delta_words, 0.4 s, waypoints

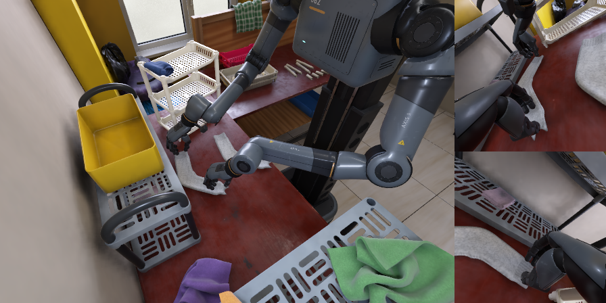R -217 697 626, 0 100 1, -95 0 -30, 21, tips 17 28 123, 25 65 124, 6 65 125, -14 66 121. L -47 707 466, 0 100 0, 95 -1 -31, 26, tips 16 -26 124, 25 -68 124, 6 -68 125, -14 -68 121. Base. Camera 743, -2 75 66, 100 3 0

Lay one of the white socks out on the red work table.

R left 2 down 30 tipaway 0t500500500i500499500m500500500r500500500 L left 2 down 18 near 1 tipaway 0 close 1t500500499i500500500m500500500r500499500 B500500500
